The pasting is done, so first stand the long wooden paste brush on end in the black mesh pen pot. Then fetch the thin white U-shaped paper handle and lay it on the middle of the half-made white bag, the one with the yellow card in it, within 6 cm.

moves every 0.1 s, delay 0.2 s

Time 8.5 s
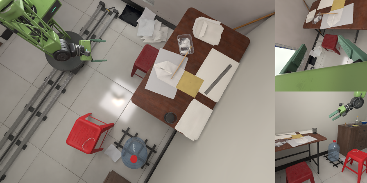C582 R449730345581554521502534406104e371586357

hold
B500500505
B500500519
B500500537
B500500552
B500500561
B500500565
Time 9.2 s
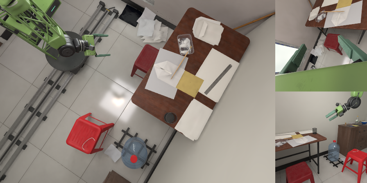C582 R457730362579554529511534407104e378586366

B500500562
B500500554
B500500540
B500500522
hold
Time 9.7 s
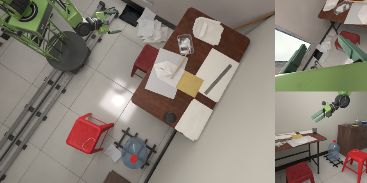C582 R469730399571555545530534411104e390586387

hold
hold
hold
hold
R506501497500500500460
R513504492499500499460
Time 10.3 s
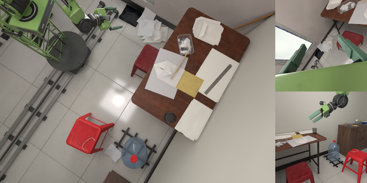C582 R469730401570554546531534411104e391586388

R525508485497500498460
R536510478494500498460
R543513475490499500460
R546515473486498501460
R545516475483497502473
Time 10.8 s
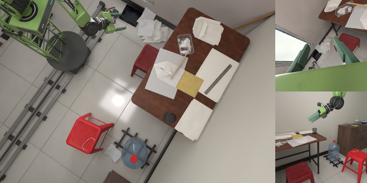C582 R484735392571557542533526409054e398592385

R543517477481498503500
R539516479481498504500
R537516481481498504500
R538517482480498504500
R538518484480498505500
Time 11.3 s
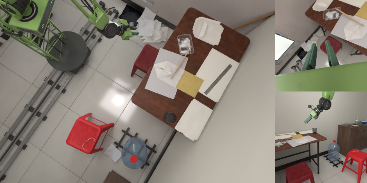C582 R504743381566571526537501407027e408600387

R538519485481498505500
R537520485481499505500
R538521487480499505500
R538522489480499505500
R538522491481499506500
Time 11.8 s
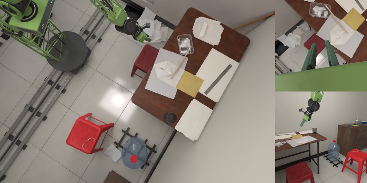C582 R524753373558581502541472413027e422611393

R538522493481499506500
R539523494480499506500
R539524496480500505500
R538525497481500505500
R537526498481500504500
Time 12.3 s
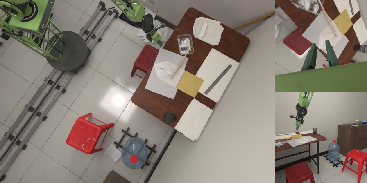C582 R546767369549582471548447430027e439629402

R538529497480501504500
R541530497481502503500
R543533495484502501500
R542534491487502499500
R538533488490502497500
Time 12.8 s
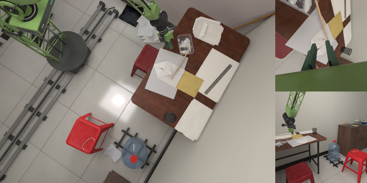C582 R567783367543572445551431449027e457657412

R533530487494501496500
R522522487497501497500
R513514490
R506506495
hold
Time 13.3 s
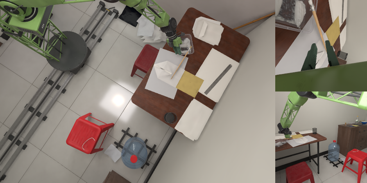C582 R581796361544565438547424455027e465682411

hold
hold
R502503497
R505506493
R510512488
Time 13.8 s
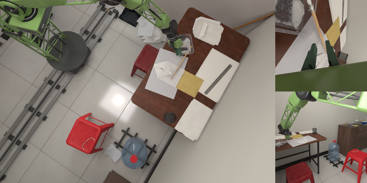C582 R582797360544564438547424455027e466683410

R513515485
R513517484500500499500
R511515485
R508511488
R506508492
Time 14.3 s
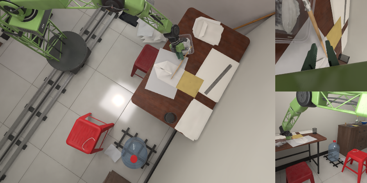C582 R588804353544564438547424455027e468696406

R504505495
R503503497
hold
R500499500
R500500500500500500473
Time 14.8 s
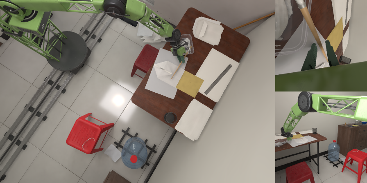C582 R590808350545564438547424455027e468700404

hold
hold
hold
hold
hold
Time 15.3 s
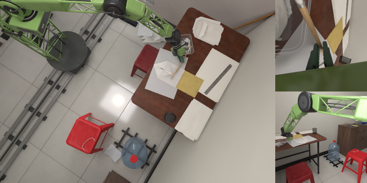C582 R590808350545564438547424455009e468700404

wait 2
R500497500
R500494500
R500487499
R500480498
R500469494501501499500
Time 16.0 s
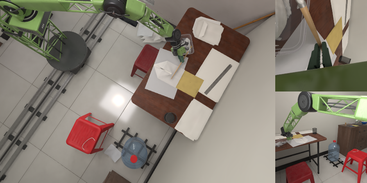C582 R590806350545564438547424455008e468698404

R501462489502502497500
R502456482504504495500
R502455475506506493500
R502456468506507491500
R501460463507507490500
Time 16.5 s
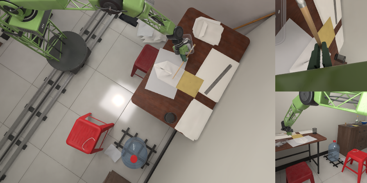C582 R591787344546564438540423450008e464684400

R501465459507508489500
R500469456508509488500
R499473454508509488500
R497475451508508488500
R496478449507508488500
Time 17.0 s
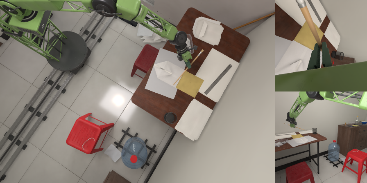C582 R591766320549563440514426434008e459677386

R495480450508509489500
R494482450508509489500
R493482449508509488500
R491482449507508488500
R491483450507508488500
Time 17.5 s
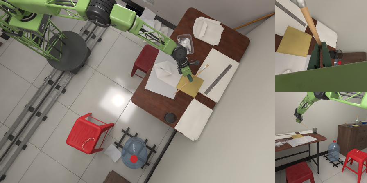C582 R588755293553561441487437423008e454677370

R489484449508509489500
R489485449508508489500
R489486448506507490500
R488488448505507491500
R490497452505506493500
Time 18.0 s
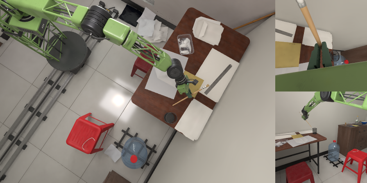C582 R583747268556559441466452419008e448681354

R492503458503504495500
R496507472
R499510486500500499500
R500506496500500499500
hold
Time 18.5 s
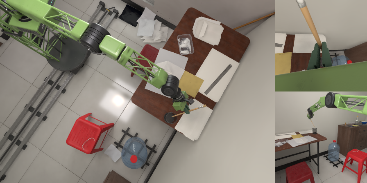C582 R579747247557557441456460420008e445694343

hold
hold
R500507500
R499514500
R498526499
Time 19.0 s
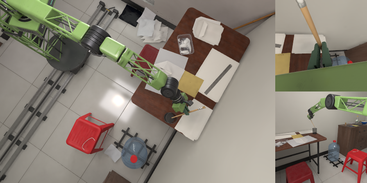C582 R579749247557557441455461420008e445695343

R496535498
R494540497
R493539496
R494531497
R495524498
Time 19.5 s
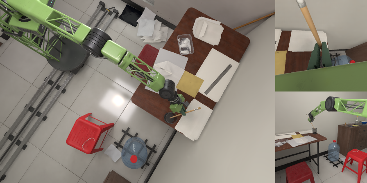C582 R577765246557557441455461420008e445701341

R497517499
R498514499
R499510499
R499505500
hold
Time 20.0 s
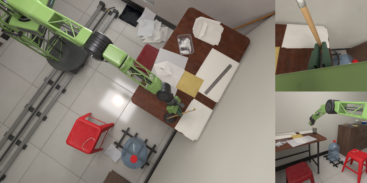C582 R575776245557557441455461420008e445705340

hold
R500500500
hold
R500500500500500500536
hold
hold
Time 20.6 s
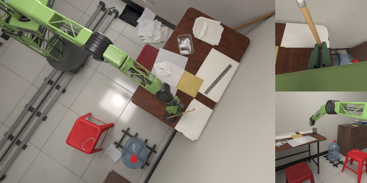C582 R575777245557557441455461420008e445705340

hold
hold
hold
hold
R498498501
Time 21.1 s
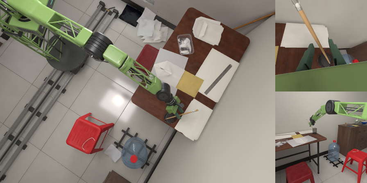C582 R575777245557557441455461420044e445705340

R496496504
R493492508
R489490512
R486486514
R483485516
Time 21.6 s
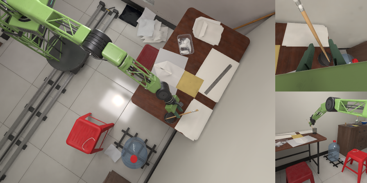C582 R572774248557557441455461420044e444695342

R482488517
R481488517
R481490516
R480492515
R478494515
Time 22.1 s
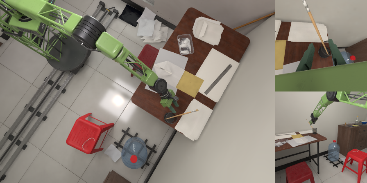C582 R562767257557556441455461420044e441674346

R476494516
R473495518
R470496519
R467496520
R467496520
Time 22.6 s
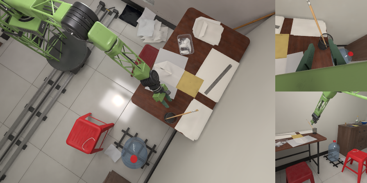C582 R548764266557556441455461420044e435657350

R475497516
R485498510
R493500504
hold
hold
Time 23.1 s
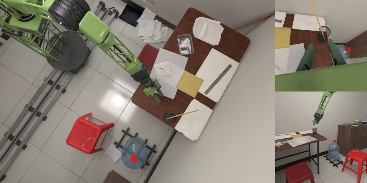C582 R538762272557557441455461420044e431646353

hold
B500500499
B500500493
B500500482
B500500469
B500500457
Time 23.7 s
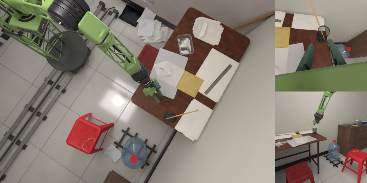C582 R536762269556557440454461420044e429646349

R500500500 B500500446
B500500437
B500500431
B500500426
B500500423
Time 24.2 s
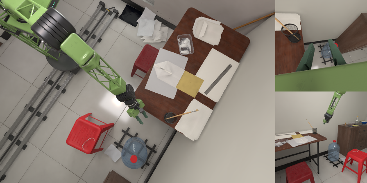C582 R500762225544557430440461430044e408646321

B500500423
B500500426
B500500430
B500500437
B500500445
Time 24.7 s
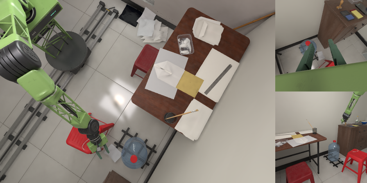C582 R433762173523557421423461450044e372646292

B500500456
B500500467
B500500480
hold
hold
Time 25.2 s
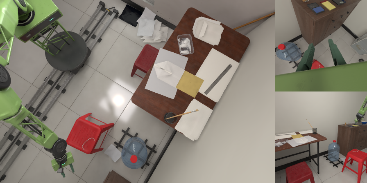C582 R386762152509557418416461463044e349646280

hold
hold
R500501500500500500476
R499506502
R497514503
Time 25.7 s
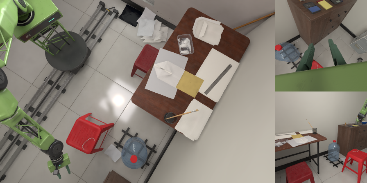C582 R384762151508557418415461464044e349646280

R495527506500502499500
R493539508500504498500
R491548510500507497500
R488552511500511495500
R488553512500514494500
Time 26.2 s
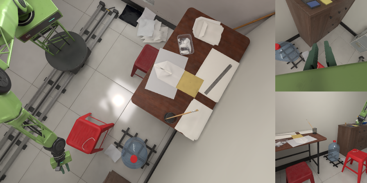C582 R382776154506557418413463468020e351654276

R488552512500517493500
R488552512500518493500
R488552512500518493500
R487552512500517493500
R487551512500517492500
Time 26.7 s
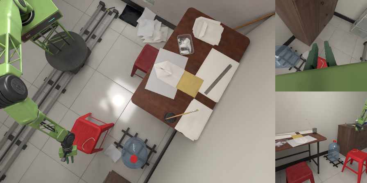C582 R375804160490557418404474494020e358674271

R488552512500518492500
R489552512500518493500
R490553511500517493500
R490553510500517493500
R491553509500517493500
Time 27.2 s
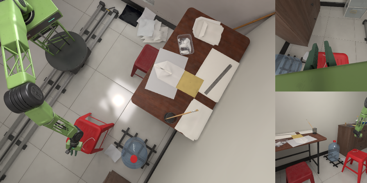C582 R368835167471560426405489528020e363697267

R492554509500515493500
R493555507500512495500
R494555506500509496500
R497554504500505498500
R498550503500502499500
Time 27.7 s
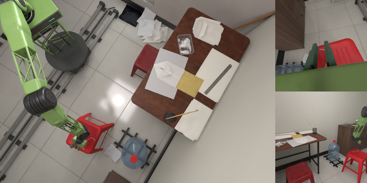C582 R364862171460564434414498550020e366724265

R499543502
R499531501
R500519500
R500512500
R500504499
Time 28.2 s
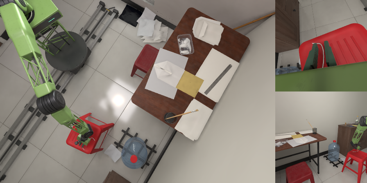C582 R363884172459565436415500553020e365744266

hold
hold
R500501500
R500503500
R500504499
R500505498
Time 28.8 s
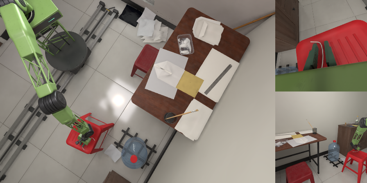C582 R363886172459564435415500553020e365746266

R499505498
R500506499
R500505500
R500506500
R500505500
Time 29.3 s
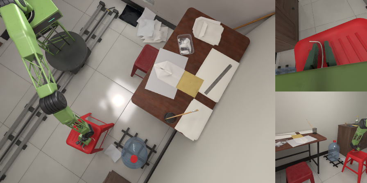C582 R363889172459565435415500553020e365749266

R500506500
R500500500
hold
hold
hold
